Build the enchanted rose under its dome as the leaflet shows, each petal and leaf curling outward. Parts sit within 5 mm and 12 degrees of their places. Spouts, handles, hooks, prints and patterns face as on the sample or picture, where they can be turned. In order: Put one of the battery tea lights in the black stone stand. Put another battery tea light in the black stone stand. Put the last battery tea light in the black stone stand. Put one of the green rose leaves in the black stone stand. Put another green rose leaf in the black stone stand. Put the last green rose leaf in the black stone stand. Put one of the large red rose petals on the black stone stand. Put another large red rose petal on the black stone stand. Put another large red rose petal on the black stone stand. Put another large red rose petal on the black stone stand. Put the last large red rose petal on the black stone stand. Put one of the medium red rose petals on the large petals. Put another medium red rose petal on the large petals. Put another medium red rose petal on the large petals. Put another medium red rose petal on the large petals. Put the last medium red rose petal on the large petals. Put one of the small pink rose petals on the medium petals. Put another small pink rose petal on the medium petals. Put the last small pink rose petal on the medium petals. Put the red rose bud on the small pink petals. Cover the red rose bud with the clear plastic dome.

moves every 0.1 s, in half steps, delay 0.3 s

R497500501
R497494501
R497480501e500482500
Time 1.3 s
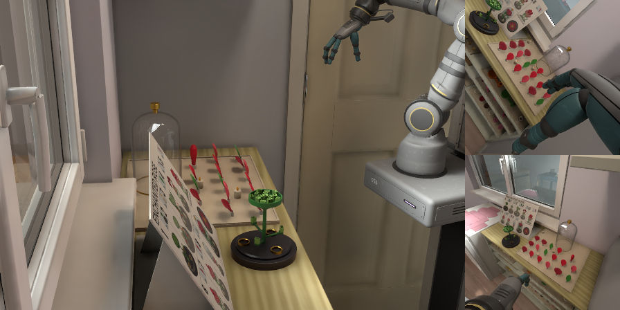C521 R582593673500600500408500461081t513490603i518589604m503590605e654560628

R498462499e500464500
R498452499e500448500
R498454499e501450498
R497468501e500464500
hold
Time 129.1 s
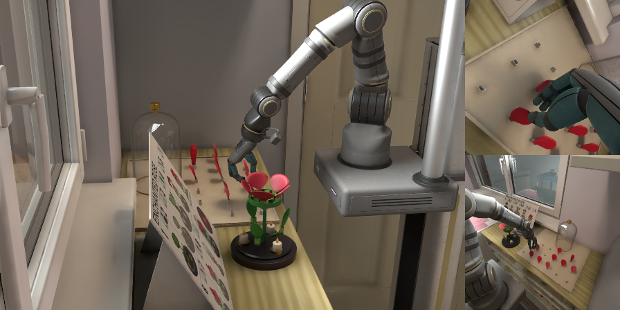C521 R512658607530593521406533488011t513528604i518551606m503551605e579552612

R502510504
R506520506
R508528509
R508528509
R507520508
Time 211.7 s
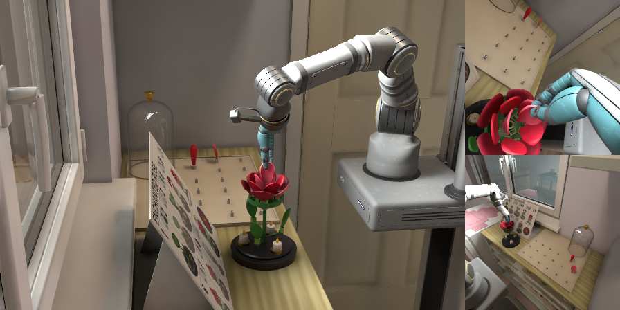C521 R520624553499600490508510599000t512535605i517544605m504545605e587566572

R500500504
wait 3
R498500503500496500500
R495500504501494503500
R495502504501490503500
R495502504501490505500
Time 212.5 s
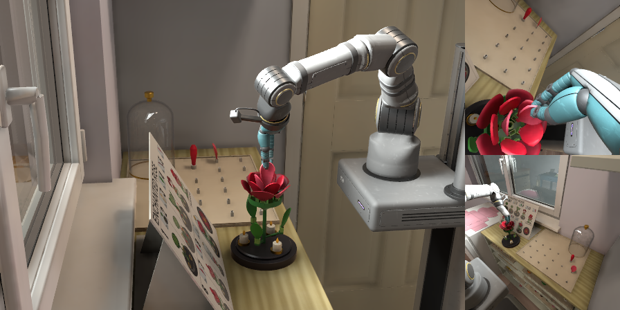C521 R520624553499600490508510599000t512535605i517544605m504545605e588566572

R498506503
R498510503
R499512502
R499514502
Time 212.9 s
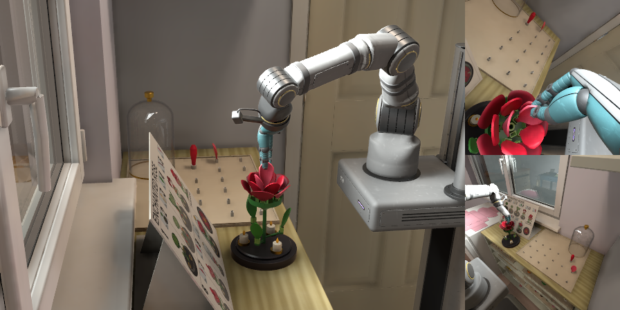C521 R520625553498600491502509600000t512535605i517544605m504545605e588565572

R501516503498500499500
R500516504
hold
R498506503
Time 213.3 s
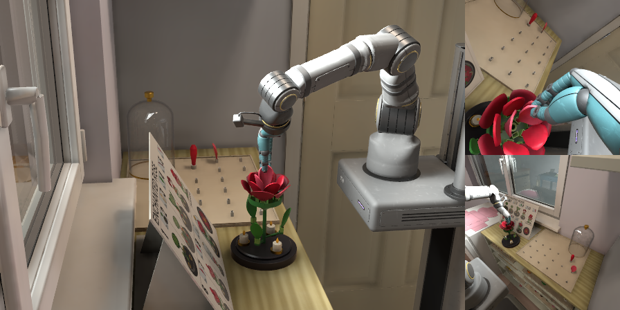C521 R520627553497600491502509600000t512535605i517544605m504545605e589565572

R499502502
hold
hold
Rt501506498i500496498m500498499
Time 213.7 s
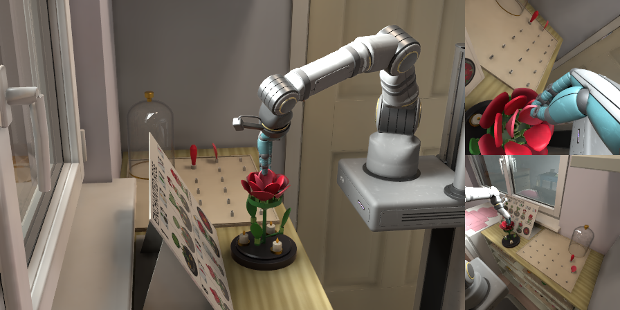C521 R520629554498600491502510600000t512535605i517544605m504545605e589565572

Rt500499500i500499500m500499500
Ri500501500m500501500
Rt500499500i500502500m500502500
Rt500499500i500502500m500503500
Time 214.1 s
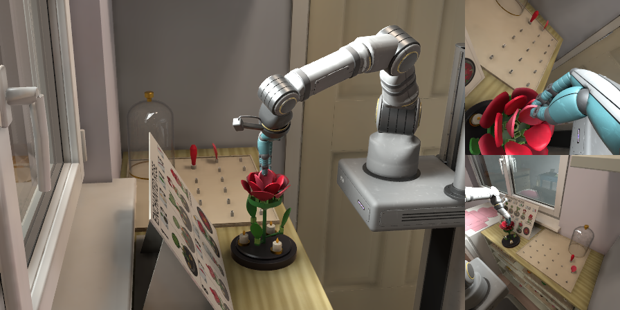C521 R520629554498600491502510600000t512534605i517545605m504545605e589565572

Rt500498500i500503500m500504500
Rt500497500m500504500
Rt500498500
Rm500503501
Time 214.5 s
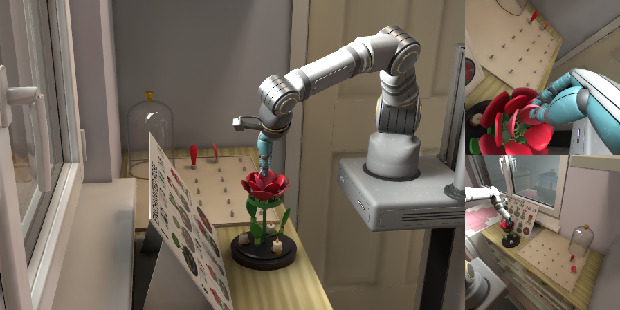C521 R520629554498600490502510600002t512532605i517547606m504547605e589565572

hold
R500490504m500503501
R499472506
R495462525500492500500
R485464558498478499500t500499500m500499500
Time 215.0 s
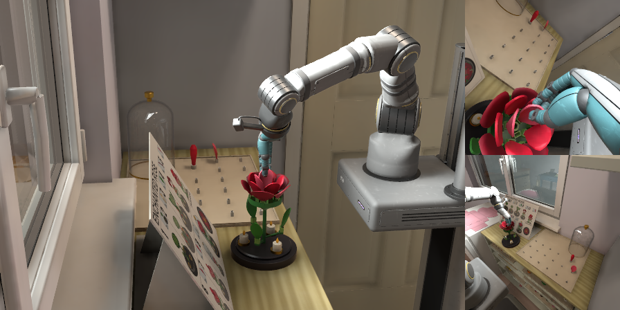C521 R520629554498600491502509600007t512530605i517549606m504550605e589565572

R473482598498462496500t500497500i500502500m500499500
R463504631499448495500e520450569
R459522650500440493500
R457534658500436493500
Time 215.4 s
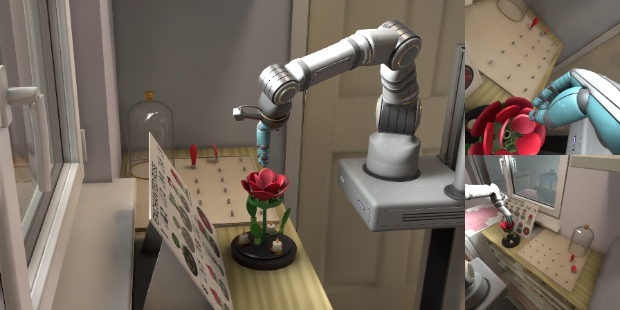C521 R518623561499599490493510599008t512529605i517549606m504551605e590561577

R455538661501434491500
R453538660502434492500
R454536658502434492500
R454536658501434494500
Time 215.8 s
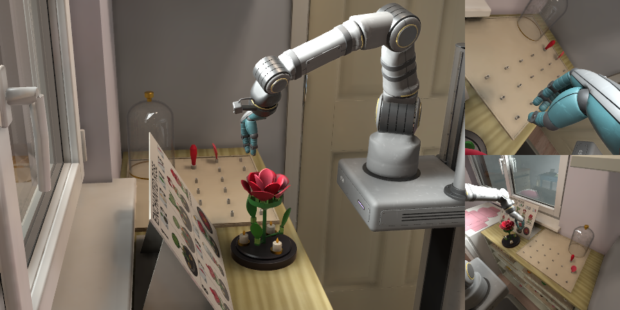C521 R512627582506599490464512593011t512527605i517551606m504551605e592555586

R456536659503434495500
R456536659503434495500
R456536659506434494500
R453536660506434494500
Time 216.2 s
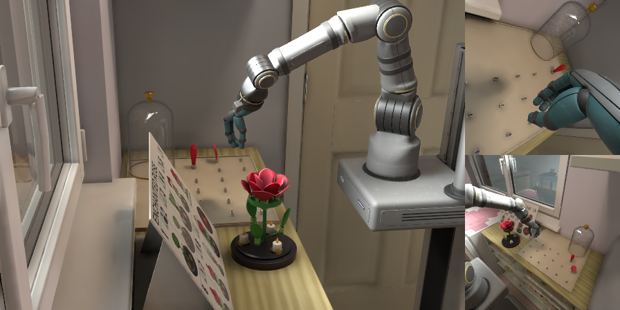C521 R505633607514599494433514573011t512527605i517551606m504551605e590552597

R453536660506434497500
R455538661506434497500
R456538659506434497500
R456538659506434497500
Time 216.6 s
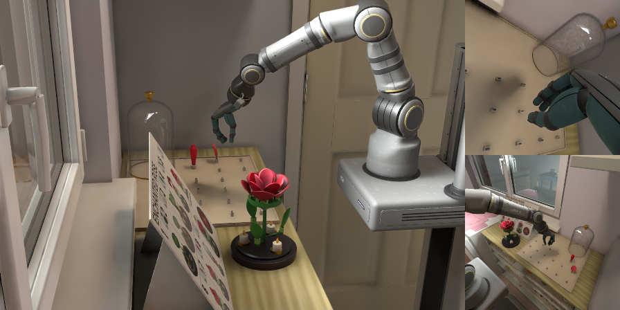C521 R498639633519598502412516545011t512527605i517551606m504551605e583553603

R458540651505436499500
R463544638504442500500
R474546608504456500500
R488550569503472502500
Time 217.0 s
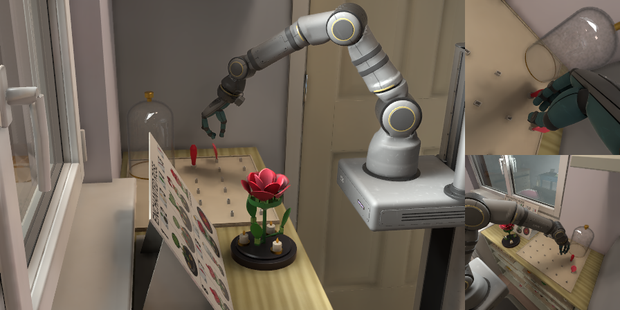C521 R490646662518597514402517507011t512527605i517551606m504551605e569561623

R497542533
hold
hold
hold
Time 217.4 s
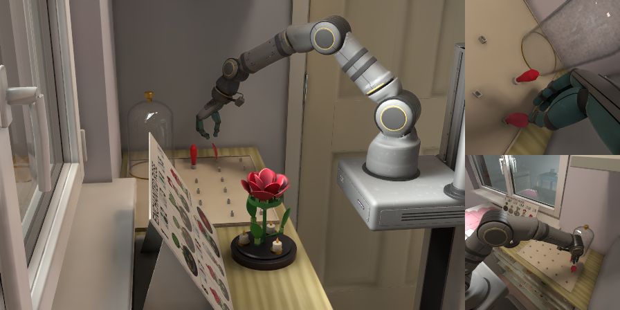C521 R486653676515597519402517488011t512527605i517551606m504551605e565568634

R500500500
hold
hold
hold
R501500498
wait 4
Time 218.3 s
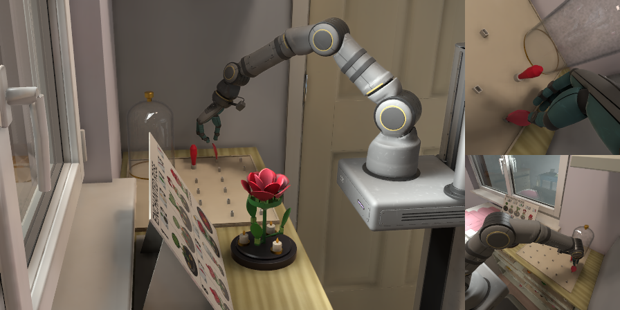C521 R487655677514597520402517487011t512527605i517551606m504551605e564570636

R503510502
R506520506
R508530507
R505530507
R502522504
hold
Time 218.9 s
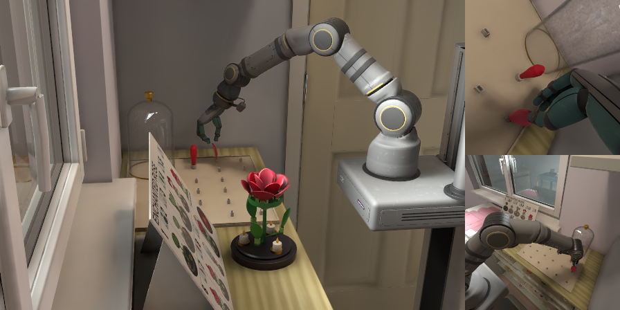C521 R487657677514597519402517487011t512527605i517551606m504551605e564570637

hold
Rt501504500i501496500m500498500
R500500500t501506500i501494500m500495500
Rt500506500i500494500
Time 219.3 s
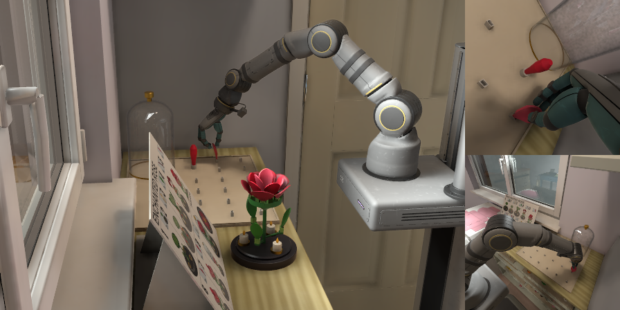C521 R488660678514597519402517487011t512527605i517551606m504551605e564571638

Rt500506499i500494499m500495500
Rt500505499m500495500
R500492500t500503499m500500499
R499484502t501507497i499495498m500500498
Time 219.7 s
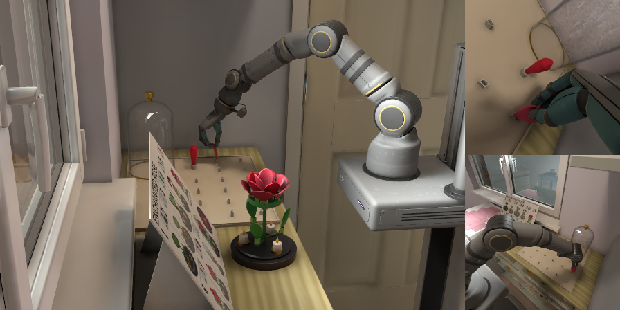C521 R488661678514597519402517487002t513532605i518546606m504547605e564571638

R497472501t501511496i499493497m500499498
R496462500t502512496i499492497m500497499
R497462498t502511496
R497466498
